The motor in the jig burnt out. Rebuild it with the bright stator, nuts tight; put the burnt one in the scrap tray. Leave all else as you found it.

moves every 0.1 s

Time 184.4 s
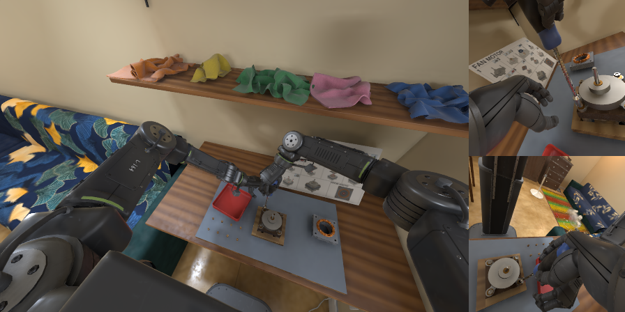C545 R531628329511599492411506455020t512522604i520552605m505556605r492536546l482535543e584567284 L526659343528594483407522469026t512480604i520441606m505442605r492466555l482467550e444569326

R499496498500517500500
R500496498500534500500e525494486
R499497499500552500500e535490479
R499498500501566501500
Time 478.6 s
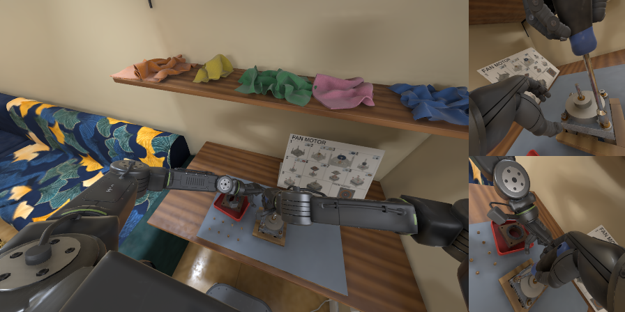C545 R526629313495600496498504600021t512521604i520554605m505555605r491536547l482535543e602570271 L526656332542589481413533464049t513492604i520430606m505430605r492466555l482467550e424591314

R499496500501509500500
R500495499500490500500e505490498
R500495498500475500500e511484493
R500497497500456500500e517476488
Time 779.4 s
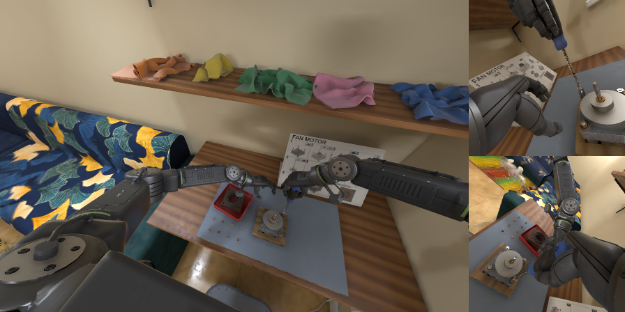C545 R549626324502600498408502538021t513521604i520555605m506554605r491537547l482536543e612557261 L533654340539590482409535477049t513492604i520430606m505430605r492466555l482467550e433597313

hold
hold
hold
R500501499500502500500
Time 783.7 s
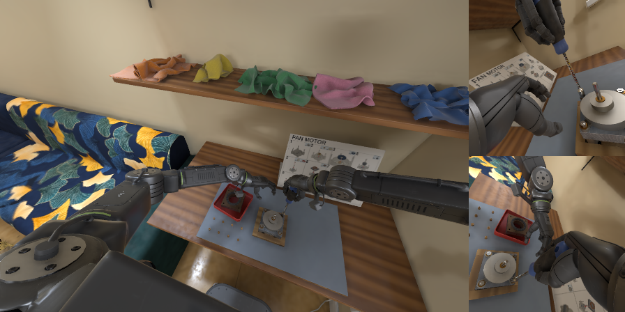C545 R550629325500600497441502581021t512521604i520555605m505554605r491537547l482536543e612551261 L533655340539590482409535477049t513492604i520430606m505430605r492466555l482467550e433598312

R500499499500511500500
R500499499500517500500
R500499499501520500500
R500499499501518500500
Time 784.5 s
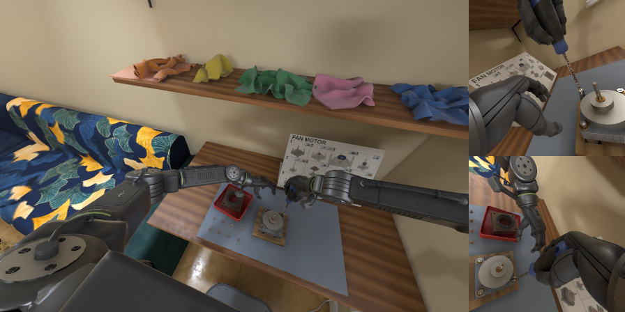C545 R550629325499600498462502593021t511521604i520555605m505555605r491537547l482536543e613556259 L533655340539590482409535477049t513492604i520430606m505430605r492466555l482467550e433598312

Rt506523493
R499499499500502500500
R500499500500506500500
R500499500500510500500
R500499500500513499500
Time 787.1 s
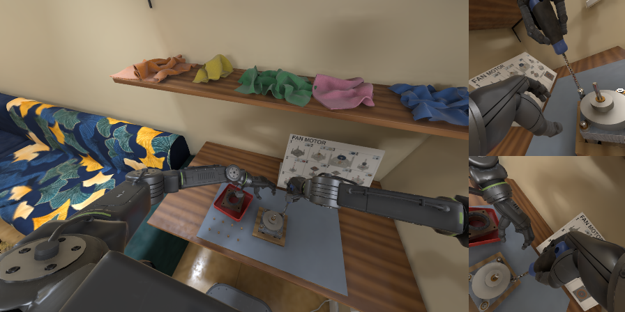C545 R550629325498600498504502600021t511521604i520554605m505555605r491537547l482536543e611561262 L533655340539590482409535477049t513492604i520430606m505430605r492466555l482467550e433598312

hold
hold
Rt509523492m500489495
hold
hold
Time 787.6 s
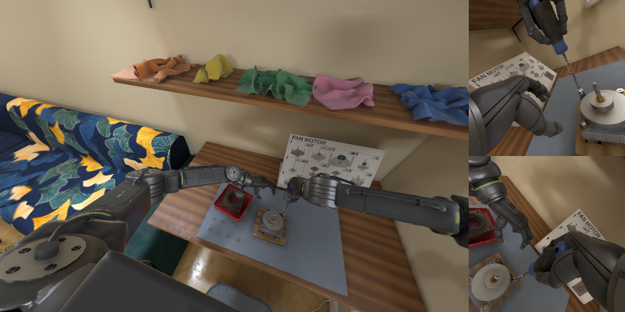C545 R550629325498600498508502600021t511521604i521554605m506555605r491537547l482536543e610562263 L533655340539590482409535477049t513492604i520430606m505430605r492466555l482467550e433598312

R499498499500496499500
R499498499500490499500e503492498
R499497499500486500500
R499497499500485500500
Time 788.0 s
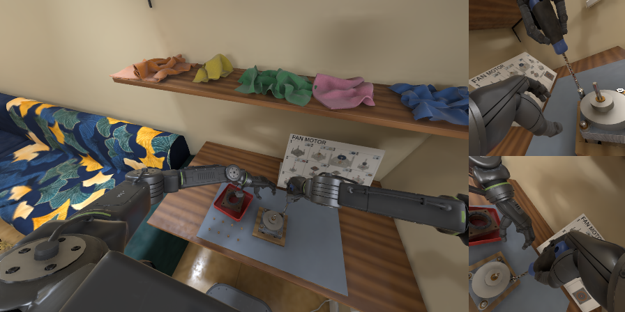C545 R550629325499600498497502600022t513521604i521555605m506554605r491537547l482536543e611560262 L533655340539590482409535477049t513492604i520430606m505430605r492466555l482467550e433598312

R499496499500486500500
R499495499500487500500
R499495498500491501500
R499495498500494501500i497486495m499491496
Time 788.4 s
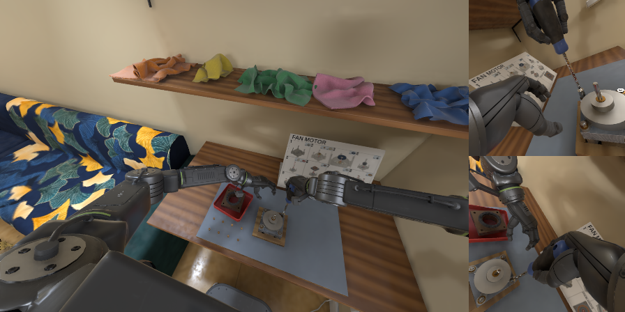C545 R550629325499600498484502599021t517520604i520555606m506553605r491537547l482536543e612558260 L533655340539590482409535477049t513492604i520430606m505430605r492466555l482467550e433598312

hold
Rt502524492
hold
hold
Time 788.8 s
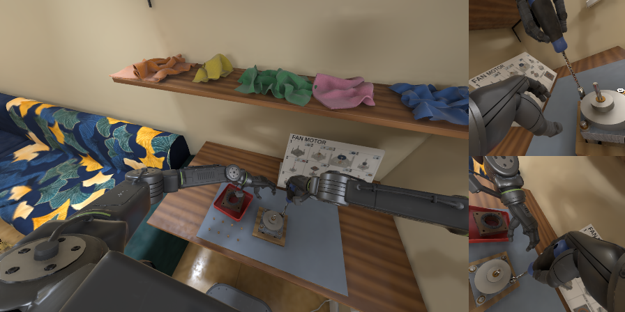C545 R550628325499600498482502598021t517521604i519555605m505553605r491537547l482536543e612558260 L533655340539590482409535477049t513492604i520430606m505430605r492466555l482467550e433598312

R500498498500508500500
R500499499500514500500t500523492m500493497
R500499500500513500500
R500499500501507500500t499523492
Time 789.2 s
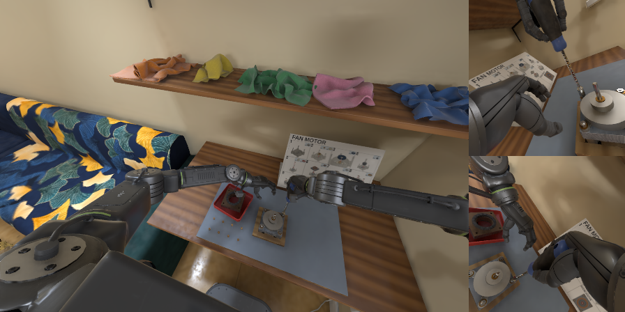C545 R550627325498600498494502600021t517521604i519555605m505553605r491537547l482536543e612559261 L533655340539590482409535477049t513492604i520430606m505430605r492466555l482467550e433598312

R499500499500496499500
R499500498500487499500t498523492i499486495
R499499498500487500500
R500499499500491500500
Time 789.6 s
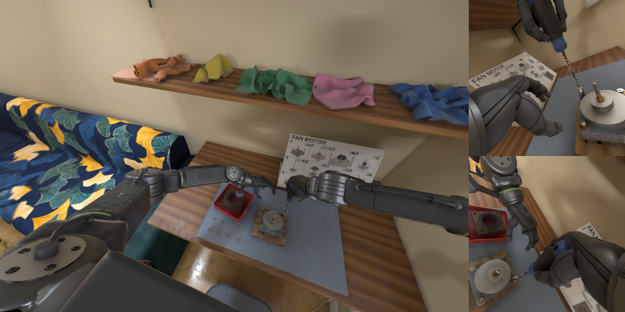C545 R550628325499600498483502599021t514521604i520555605m505554605r491537547l482536543e612559260 L533655340539590482409535477049t513492604i520430606m505430605r492466555l482467550e433598312

hold
hold
hold
hold
R499497498t500520494i498488496m500493497
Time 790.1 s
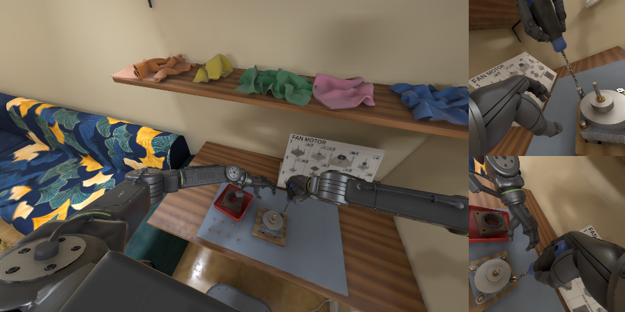C545 R550628325499600498481502598021t513521604i520555605m505554605r491537547l482536543e613558260 L533655340539590482409535477049t513492604i520430606m505430605r492466555l482467550e433598312

R499496498t500518495i498489497m500494498
R499494498t500517495i498490497
R499493499t500516496m500494498e500493501
R500491499i499491497
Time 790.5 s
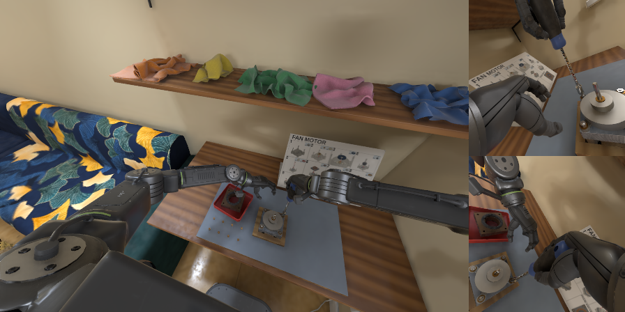C545 R550626325499600498481502598022t512520604i520555605m505554605r491537547l482536543e613557260 L533655340539590482409535477049t513492604i520430606m505430605r492466555l482467550e433598312

R500491499t500515496m500495498
R500493499
Rt501515496
hold
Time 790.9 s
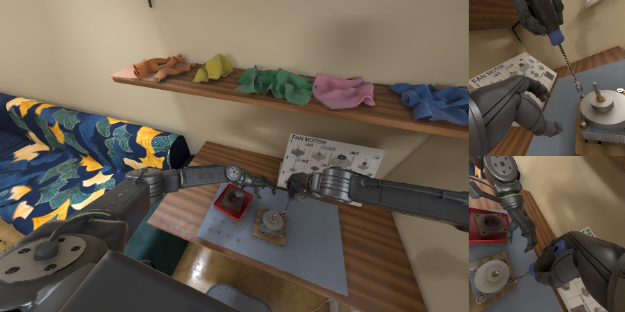C545 R550624325499600498481502598022t512520604i520555605m506554605r491537547l482536543e613555260 L533655340539590482409535477049t513492604i520430606m505430605r492466555l482467550e433598312

hold
R499499499
Re501510498
Re502521495
Re503529492
Re503530491
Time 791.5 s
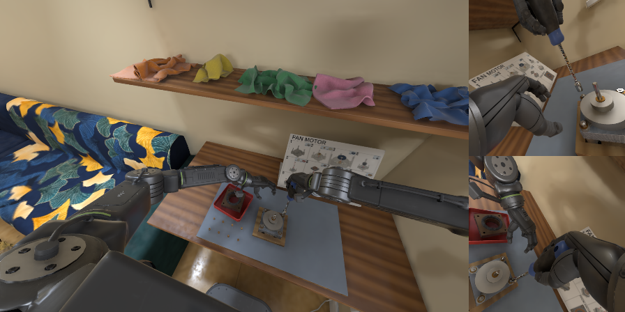C545 R550624325499600498481502598022t512520604i520555605m506554605r491537547l482536543e613561258 L533655340539590482409535477049t513492604i520430606m505430605r492466555l482467550e433598312

hold
hold
hold
hold
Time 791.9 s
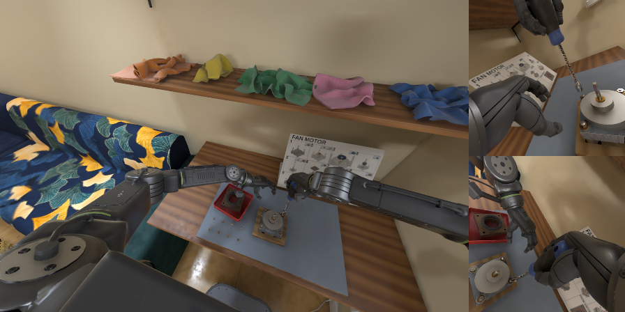C545 R550624325499600498481502598022t512520604i520555605m506554605r491537547l482536543e614565257 L533655340539590482409535477049t513492604i520430606m505430605r492466555l482467550e433598312

R499499499500498500500
R499501499500490501500
R498504499500479501500
R498506498499463500500
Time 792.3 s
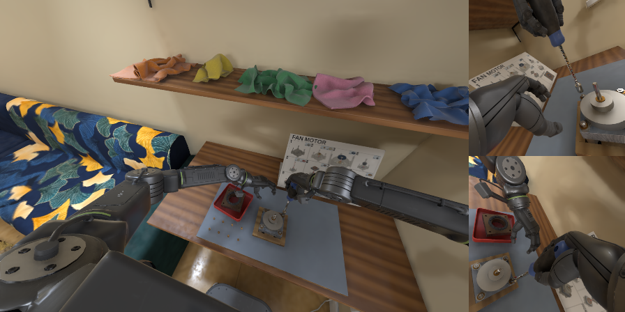C545 R550625325499600497468502595022t512520604i520555605m506554605r491537547l482536543e614565256 L533655340539590482409535477049t513492604i520430606m505430605r492466555l482467550e433598312

R499505497499450500500
R500503498500441500500
R499501499501438501500
R498500500501444502500
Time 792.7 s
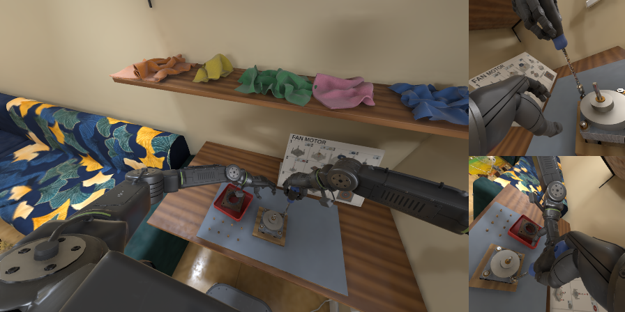C545 R550627324503600496418505557022t512520604i520555605m506554605r491537547l482536543e614562257 L533655340539590482409535477049t513492604i520430606m505430605r492466555l482467550e433598313

R498499499500454502500
R498498499500475502500
R498499499500494501500
R499499499500504500500
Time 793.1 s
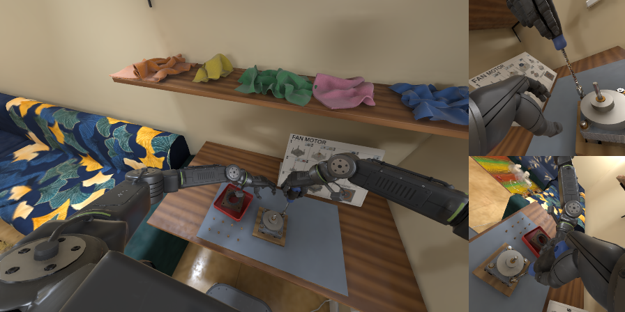C545 R549627324502600497406503533022t512520604i520555605m506554605r491537547l482536543e612565260 L533655340539590482409535477049t513492604i520430606m505430605r492466555l482467550e433598312

R499499498500505500500
hold
hold
hold
R500501499500502500500t502517495i498490497m500494498
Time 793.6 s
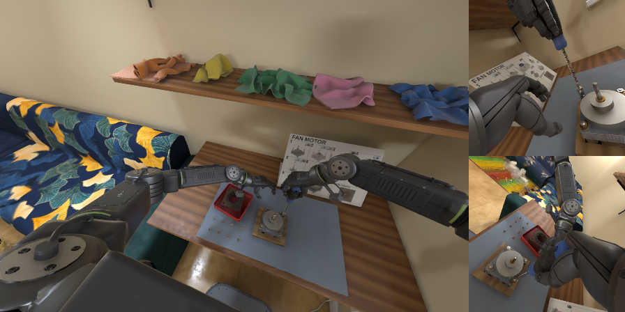C545 R549627324502600497407503536022t512520604i520555605m506554605r491537547l482536543e612565260 L533655340539590482409535477049t513492604i520430606m505430605r492466555l482467550e433598312

R501502499500504500500t503523493i498488496m499492497
Rm499491497
R500501499i498487496
hold
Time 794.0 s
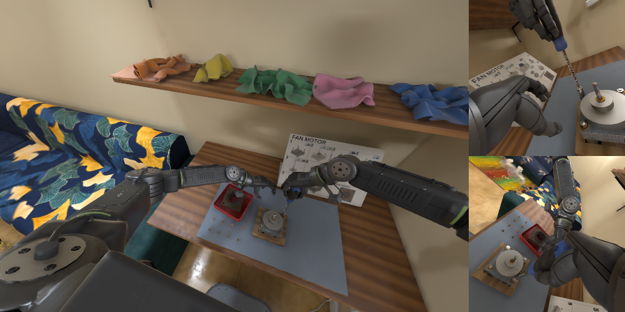C545 R550628324501600497408503539021t513521604i520555605m505554605r491537547l482536543e612565259 L533655340539590482409535477049t513492604i520430606m505430605r492466555l482467550e433598312

hold
hold
R499499498501501500500
R499499498501502500500
R499499498
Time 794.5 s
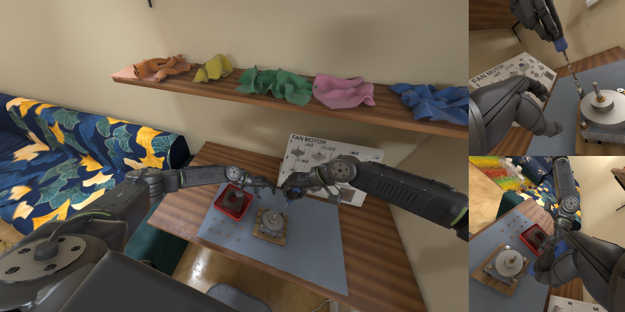C545 R550628324501600497408502540021t513521604i520555605m505554605r491537547l482536543e612565259 L533655340539590482409535477049t513492604i520430606m505430605r492466555l482467550e433598312

hold
hold
hold
R499498498500501500500
R499498498500502500500t501523493
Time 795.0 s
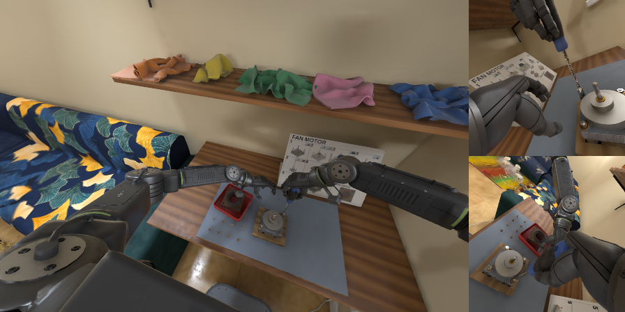C545 R549628324501600497409502541021t513521604i520555605m505554605r491537547l482536543e612565259 L533655340539590482409535477049t513492604i520430606m505430605r492466555l482467550e433598312

hold
hold
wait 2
R500501498500501500500
R500503498499503500500
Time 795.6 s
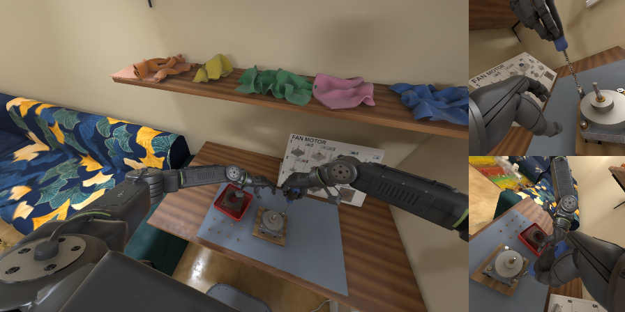C545 R549628324501600497409502542021t512521604i520555605m505554605r491537547l482536543e613565259 L533655340539590482409535477049t513492604i520430606m505430605r492466555l482467550e433598312

R500504498499506500500
R500502499500508500500e500495501
R500501499500507500500
hold
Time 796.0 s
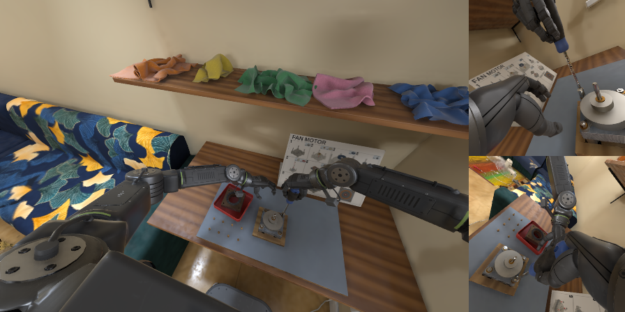C545 R550629324501600497413502549021t512521604i520555605m505554605r491537547l482536543e613564259 L533655340539590482409535477049t513492604i520430606m505430605r492466555l482467550e433598313

hold
hold
hold
R499500500500495500500
R499500500500489500500
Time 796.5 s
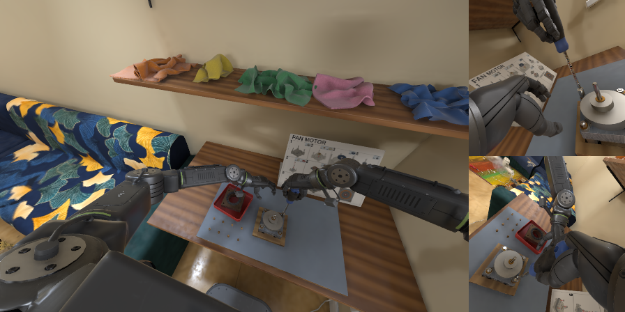C545 R550629324501600497413502549021t511521604i520555605m505554605r491537547l482536543e613564259 L533655340539590482409535477049t513492604i520430606m505430605r492466555l482467550e433598313

R499500500500485500500
R500500499500484500500
R500499499500489500500
hold
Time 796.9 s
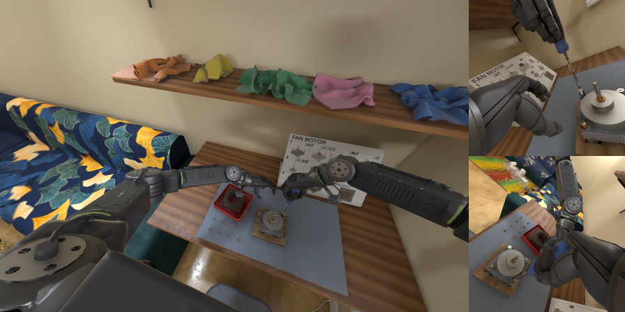C545 R550629324501600496406502535021t512521604i520555605m505554605r491537547l482536543e612566260 L533655340539590482409535477049t513492604i520430606m505430605r492466555l482467550e433598312

R499499498
R499499499500499500500
hold
hold
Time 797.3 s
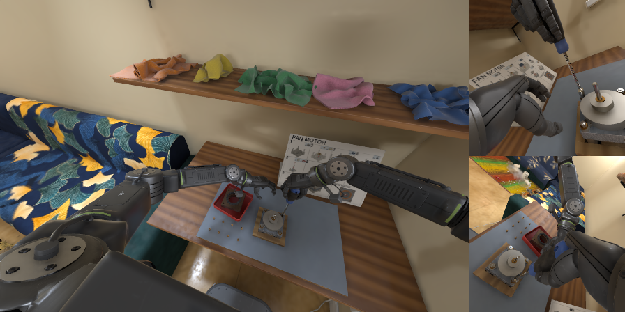C545 R549629324501600496406502533021t512521604i520555605m505554605r491537547l482536543e611566260 L533655340539590482409535477049t513492604i520430606m505430605r492466555l482467550e433598312

hold
R500499499500508500500
R500500499500516499500
R500500499501522500500
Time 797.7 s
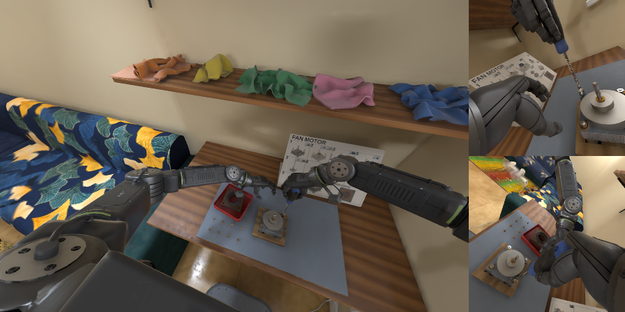C545 R550629324501600496408503539021t512521604i520555605m505554605r491537547l482536543e612566260 L533655340539590482409535477049t513492604i520430606m505430605r492466555l482467550e433598312

R500499499501523500500
R500499499501517500500
hold
R499499500t505523492
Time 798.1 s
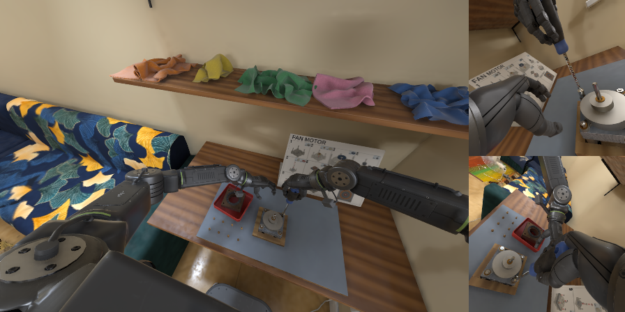C545 R550629324500600496418502557021t510521604i520555605m505555605r491537547l482536543e613564258 L533655340539590482409535477049t513492604i520430606m505430605r492466555l482467550e433598313

hold
Rt507523493m500490496
hold
R500499499501503500500
R500499499501508500500e500495501
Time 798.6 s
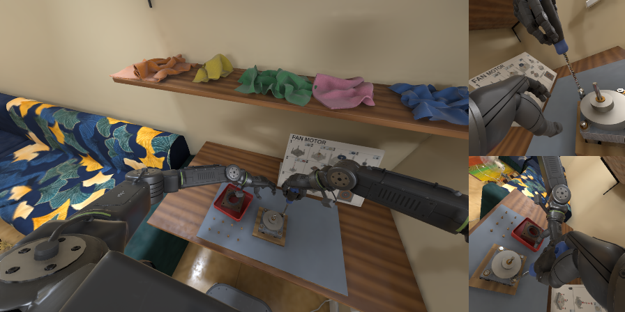C545 R550629324500600496418502558021t510521604i520554605m505555605r491537547l482536543e613564258 L533655340539590482409535477049t513492604i520430606m505430605r492466555l482467550e433598312

R500499499500512500500
R500499499500515500500
R499499499500513500500
R500499499501509499500t509523492
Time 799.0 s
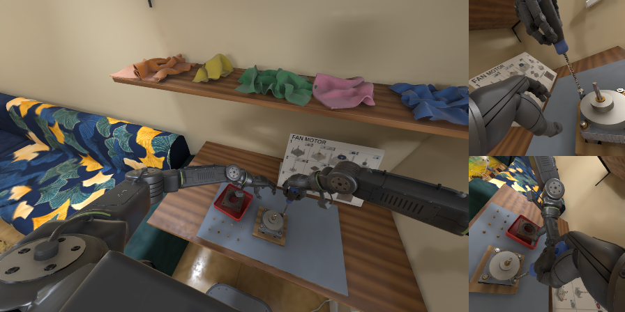C545 R550629324499600496427502568021t509521604i520554605m505555605r491537547l482536543e614562257 L533655340539590482409535477049t513492604i520430606m505430605r492466555l482467550e433598313

R500499499501505499500
hold
hold
Rt510523492i497487495
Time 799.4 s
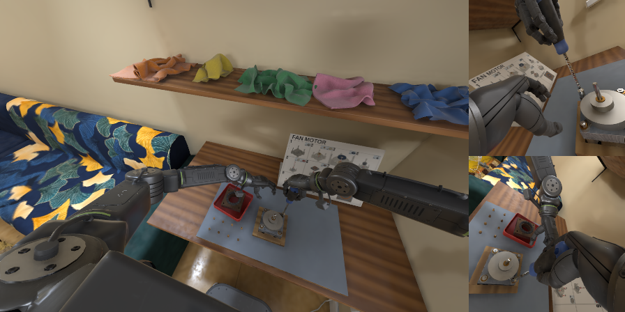C545 R550629324500600497429502571021t509521604i520554605m505555605r491537547l482536543e614562257 L533655340539590482409535477049t513492604i520430606m505430605r492466555l482467550e433598313

R499499500500502500500
R499499500500506500500
R500499500500511500500t511523492
R500499499500514500500
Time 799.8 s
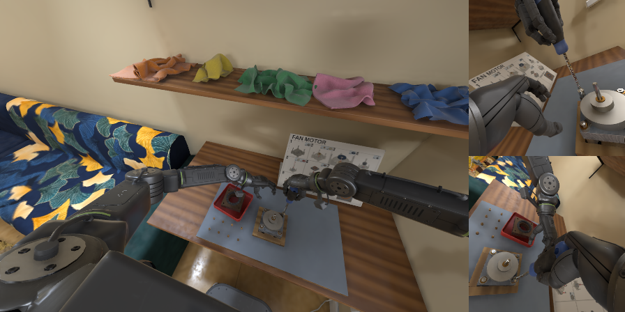C545 R550629324499600496434502575021t510521604i520554605m505555605r491537547l482536543e614562257 L533655340539590482409535477049t513492604i520430606m505430605r492466555l482467550e433598312

R500499499501515500500
R500499499501511500500
R500499500501507500500
Rt512523492
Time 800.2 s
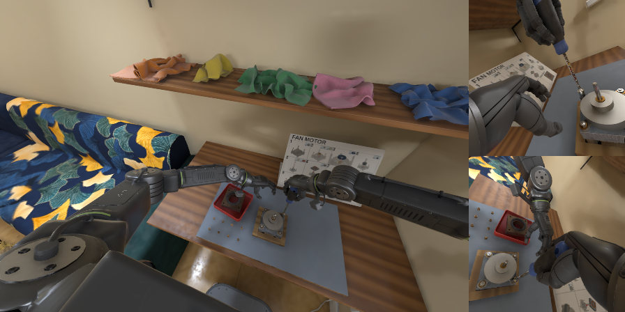C545 R550629325499600497442502582021t510521604i520554605m505554605r491537547l482536543e615562256 L533655340539590482409535477049t513492604i520430606m505430605r492466555l482467550e433598313

hold
R499499499
hold
hold
R500499499500506500500t513524492
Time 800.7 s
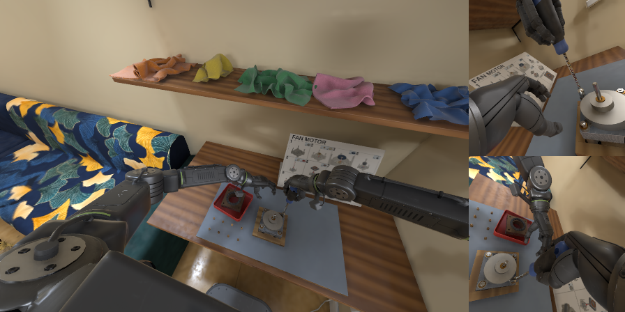C545 R550629325499600497443502582021t510521604i520554605m505554605r491537547l482536543e614562256 L533655340539590482409535477049t513492604i520430606m505430605r492466555l482467550e433598313

R500499500500511500500
R500499500500515500500
R500499500501516500500
R499499499501512500500
